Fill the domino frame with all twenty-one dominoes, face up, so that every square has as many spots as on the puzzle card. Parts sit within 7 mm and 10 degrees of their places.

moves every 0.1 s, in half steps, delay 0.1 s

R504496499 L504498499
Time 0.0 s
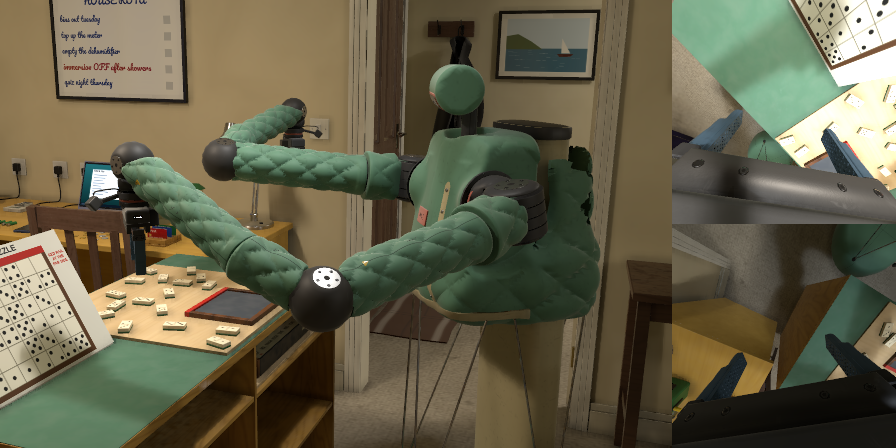C512 R463591845500600500534500406110e424560730 L395603606500600500466500594110e495598548

B500501503
B500503511
R501496496 B500506521
B500508532
B500511541
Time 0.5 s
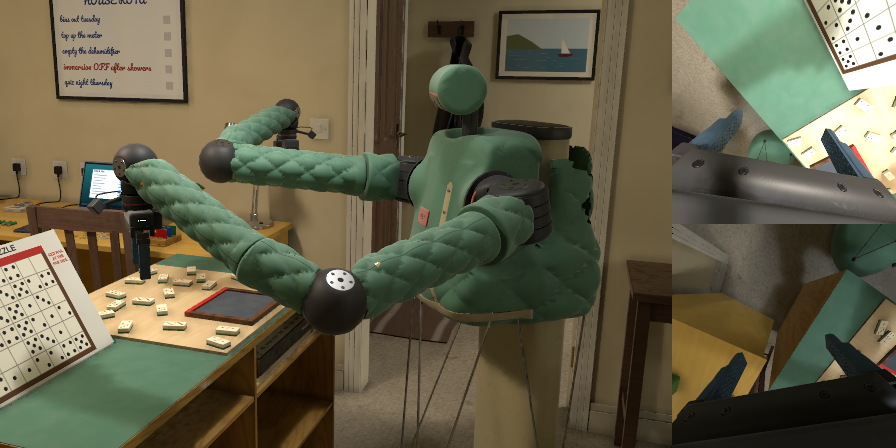C512 R454591835500600500540500408110e423560717 L401603592500600500460501592110e505598540

R504496499 B499514551
B499516559
L504494499 B499518566
B499519572
B499520576
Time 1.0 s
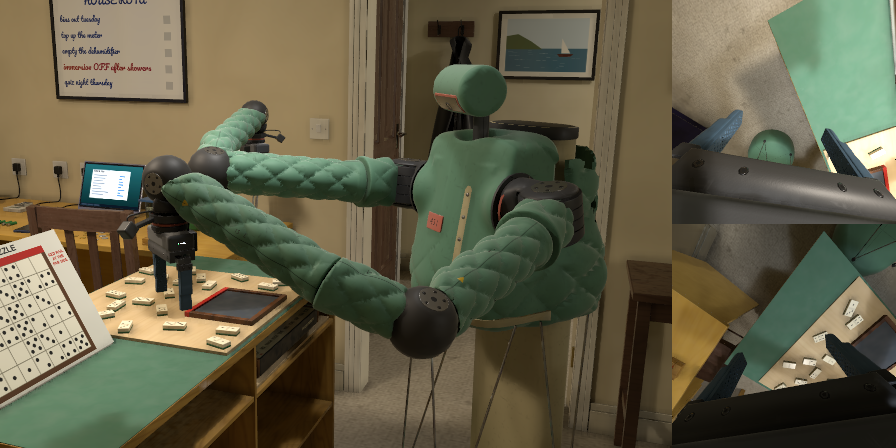C512 R430591790500600500560500420110e426560669 L434603542500600500440500580110e547598515

B498521578
B498522580
B499521578
B499521578
B499519572
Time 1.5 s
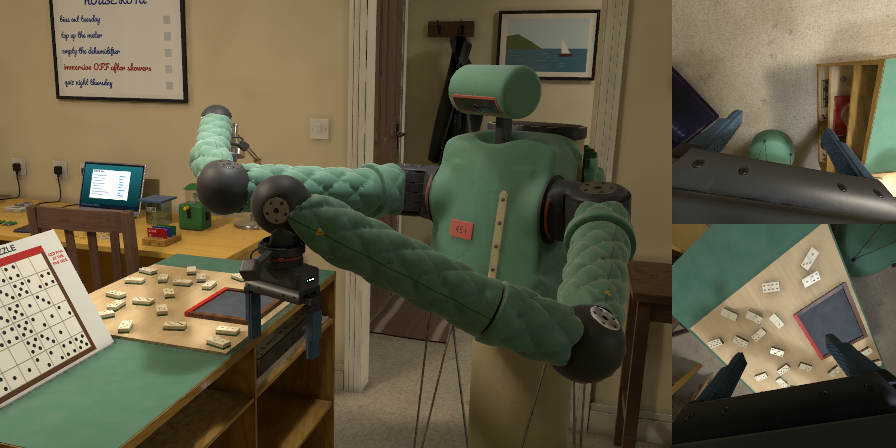C512 R414591728500600500581500441110e446560612 L490603492500600500419500559110e606598499

B499518568
B499516560
B499515553
B499512545
B499509534
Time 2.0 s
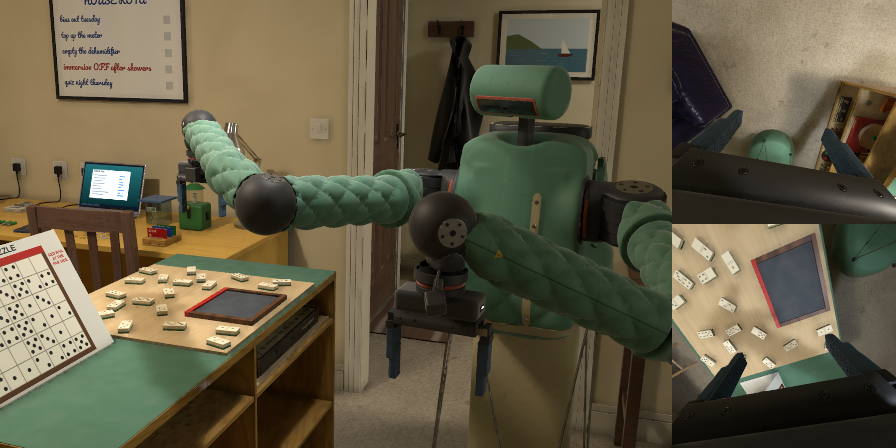C512 R415591681500600500591500460110e471560574 L540603467500600500409500541110e651598498

B500507525
B500503513
hold
hold
hold
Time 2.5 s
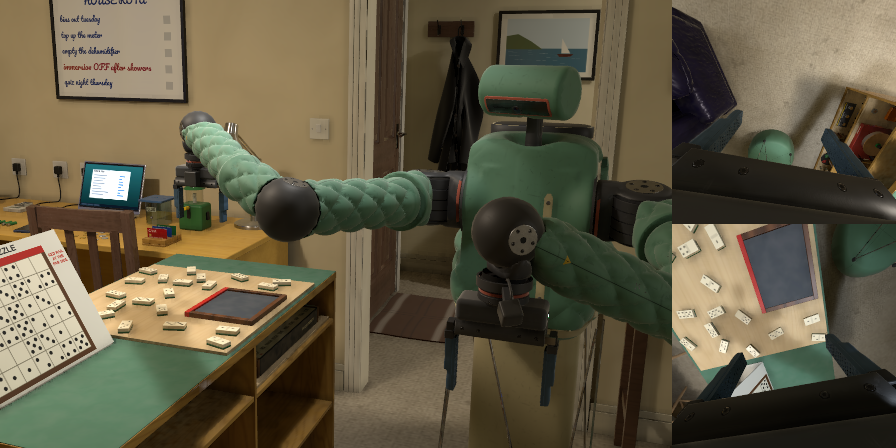C512 R416591671500600500593500464110e477560567 L551603463500600500407500536110e661598499

hold
hold
hold
hold
hold
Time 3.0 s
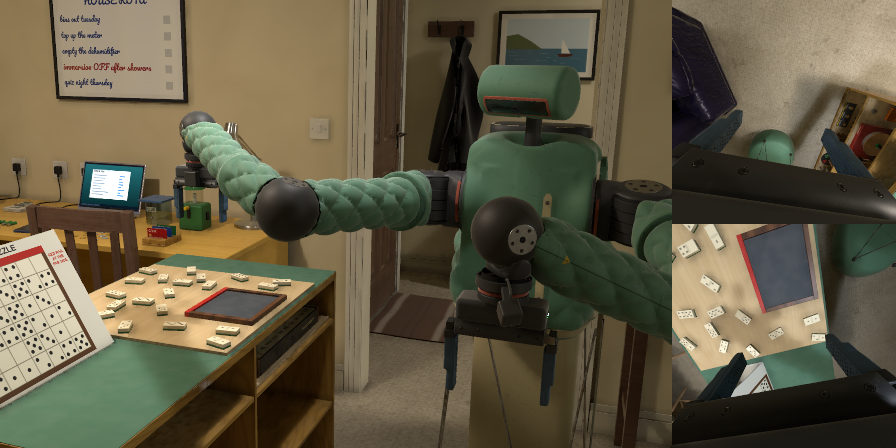C512 R416591671500600500593500464110e477560567 L551603463500600500407500536110e661598499

R505506495500502500464e524486486
R510520484e539476478
R517542469500506502500e551506466
R523568454500510502500
R527588439500512500500
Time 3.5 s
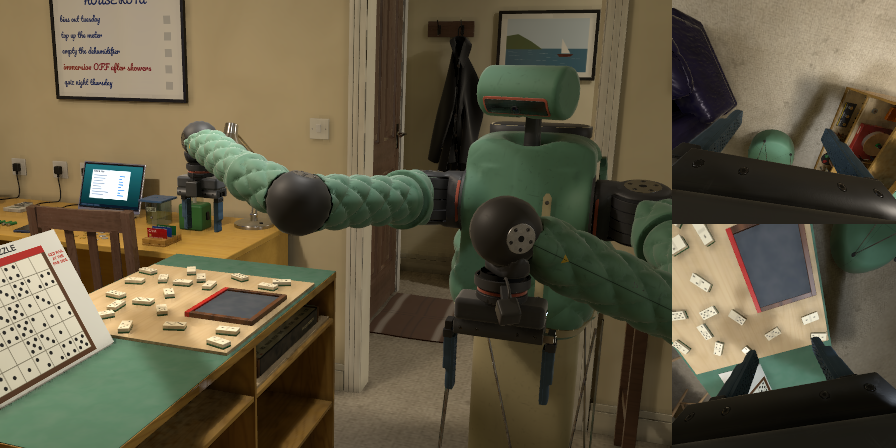C512 R419601664500600500592500460074e486560561 L551603463500600500407500536110e661598499

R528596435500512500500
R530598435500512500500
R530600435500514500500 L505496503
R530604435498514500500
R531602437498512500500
